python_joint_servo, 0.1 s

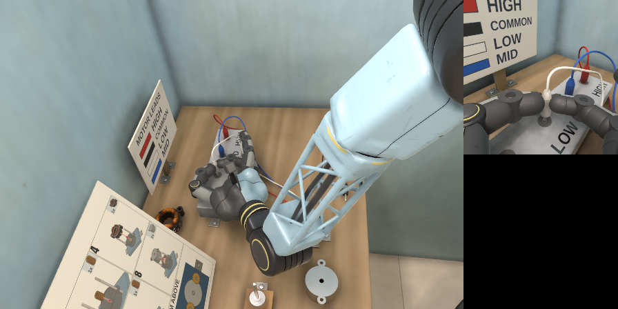R joints -27 78 -3 82 61 -67 75, 924 160 70, 86 -49 -17, -50 -87 -2, 4, tips 0 -8 156, 30 95 176, 0 19 158, -30 94 176. Torso joints 639. Camera 522 577 725, 42 -52 -74, -85 -50 -13
arm.servo_j([-0.479, 1.369, -0.056, 1.433, 1.069, -1.176, 1.317])
arm.gripper.move(0.004)
arm.move_thumb(0.000, -0.008, 0.156)
arm.move_index(0.030, 0.095, 0.176)
arm.move_middle(0.000, 0.019, 0.158)
arm.move_ring(-0.030, 0.094, 0.176)
torso.move(0.639)

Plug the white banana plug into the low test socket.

arm.servo_j([-0.478, 1.372, -0.051, 1.434, 1.071, -1.170, 1.314])
arm.gripper.move(0.000)
arm.move_thumb(0.000, 0.008, 0.145)
arm.move_middle(0.000, -0.008, 0.142)
